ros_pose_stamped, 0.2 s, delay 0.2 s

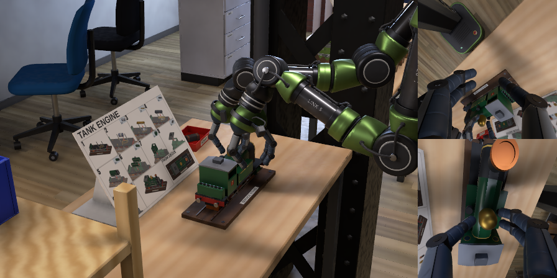R 615 39 1006, -13 -4 -99, -95 -27 14, 39, tips 0 -29 146, 12 28 146, -12 28 146. L 462 217 1082, -10 -10 -99, 72 68 -14, 38, tips 0 28 146, 12 -27 147, -12 -27 147. Base. Camera -82 1416 1756, 44 -79 -42, -88 -48 -2
right_pose: {position: {x: 0.6152, y: 0.0387, z: 1.0056}, orientation: {x: 0.796, y: -0.602, z: -0.042, w: 0.055}}
right_gripper: {position: 0.0393}
right_thumb: {thumb_x: 0.0000, thumb_y: -0.0289, thumb_z: 0.1457}
right_index: {index_x: 0.0115, index_y: 0.0276, index_z: 0.1463}
right_middle: {middle_x: -0.0115, middle_y: 0.0276, middle_z: 0.1461}
left_pose: {position: {x: 0.4619, y: 0.2174, z: 1.0825}, orientation: {x: -0.396, y: -0.915, z: 0.065, w: 0.026}}
left_gripper: {position: 0.0378}
left_thumb: {thumb_x: 0.0000, thumb_y: 0.0278, thumb_z: 0.1458}
left_index: {index_x: 0.0115, index_y: -0.0271, index_z: 0.1468}
left_middle: {middle_x: -0.0115, middle_y: -0.0270, middle_z: 0.1467}
base: {forward: 0.0000, left: 0.0000, turn_left: 0.000}

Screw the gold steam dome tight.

right_pose: {position: {x: 0.6155, y: 0.0388, z: 1.0058}, orientation: {x: 0.799, y: -0.597, z: -0.042, w: 0.055}}
right_gripper: {position: 0.0288}
right_thumb: {thumb_x: 0.0000, thumb_y: -0.0209, thumb_z: 0.1456}
right_index: {index_x: 0.0115, index_y: 0.0201, index_z: 0.1473}
right_middle: {middle_x: -0.0115, middle_y: 0.0206, middle_z: 0.1471}
left_pose: {position: {x: 0.4619, y: 0.2177, z: 1.0824}, orientation: {x: -0.397, y: -0.915, z: 0.065, w: 0.026}}
left_gripper: {position: 0.0377}
left_thumb: {thumb_x: 0.0000, thumb_y: 0.0277, thumb_z: 0.1459}
left_index: {index_x: 0.0115, index_y: -0.0277, index_z: 0.1468}
left_middle: {middle_x: -0.0115, middle_y: -0.0266, middle_z: 0.1467}
